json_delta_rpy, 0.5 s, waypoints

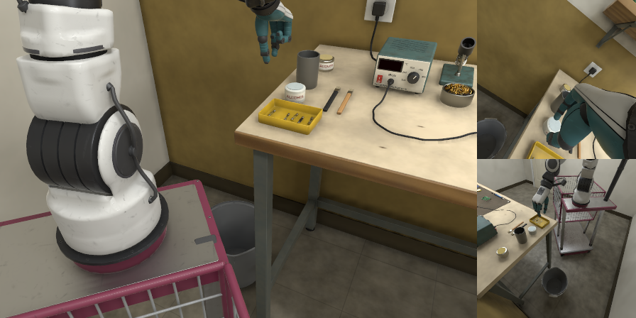R 592 -491 999, 1 -1 -100, 69 -72 2, 15, tips 15 26 124, 15 68 126, 6 44 74, -10 40 66. Camera -194 -189 1320, 78 -21 -60, -29 -96 -4

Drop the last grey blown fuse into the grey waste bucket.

{"arm": {"position": {"x": -96.9, "y": -44.1, "z": -30.0}, "rotation": {"roll": 0.4, "pitch": 0.1, "yaw": 1.3}, "grip": 0.16, "thumb": {"thumb_x": 0.1, "thumb_y": -0.6, "thumb_z": -0.3}, "index": {"index_x": -0.7, "index_y": 0.2, "index_z": 0.1}, "middle": {"middle_x": -0.1, "middle_y": -0.4, "middle_z": -0.7}, "ring": {"ring_x": -0.1, "ring_y": 0.7, "ring_z": -0.4}}}
